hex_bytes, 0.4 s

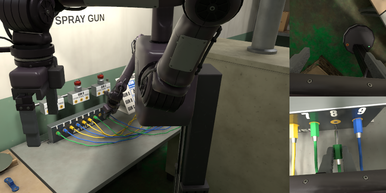R -234 772 1434, -38 87 31, 65 1 76, 16. L -190 241 414, 0 100 0, -7 0 100, 110. Base. Camera 846, 1 40 92, 100 -3 0

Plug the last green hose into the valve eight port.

81C80E8547E880B80EFFF8007FA802800800800000800800800
